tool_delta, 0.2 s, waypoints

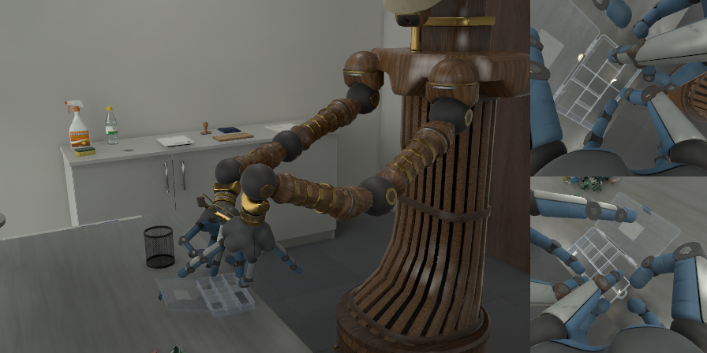R -147 619 1327, -13 72 -68, -34 61 72, 14, tips 0 0 179, 35 0 132, 0 34 132, -35 0 132. L -76 619 1285, -19 94 28, -21 -31 93, 12, tips 0 16 179, 146 0 158, 0 -16 179, -146 0 157. Camera 667, -1 27 96, 100 3 0

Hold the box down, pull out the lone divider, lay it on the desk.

R501500503500500500501t500500500i500500500m500500500r500500500 L503502501500499500499t500500500i500500500m500500500r501500500
